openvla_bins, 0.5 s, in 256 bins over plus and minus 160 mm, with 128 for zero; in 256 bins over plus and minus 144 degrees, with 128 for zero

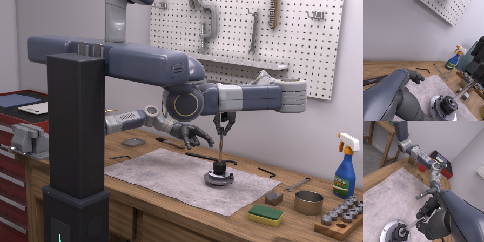R 147 36 1713, -17 95 27, -81 -29 51, 2, tips 15 34 124, 23 51 126, 6 52 125, -10 43 55, -22 42 50. L 72 93 1837, 49 66 -57, -81 11 -57, 93, tips 15 7 124, 24 -101 125, 7 -101 125, -10 -40 66, -22 -39 59. Base. Camera 677, 4 -97 -26

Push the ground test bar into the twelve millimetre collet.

127 132 130 128 128 128 0 128 128 128 128 128 128 128 128 128 128 128 128 128 128 128 128 128 128 128 128 128 248 128 128 128 128 128 128 128 128 128 128 128 128 128 128 128 128 128 128
